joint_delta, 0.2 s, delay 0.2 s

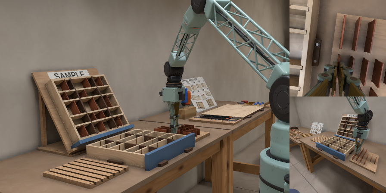R joints 34 51 85 0 44 -36, 771 -502 60, 0 0 -100, 2 -100 0, 3. Torso joints 149. Camera -177 1108 477, 58 -81 -12, -82 -58 -2

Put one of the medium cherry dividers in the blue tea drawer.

R498471492500538502497
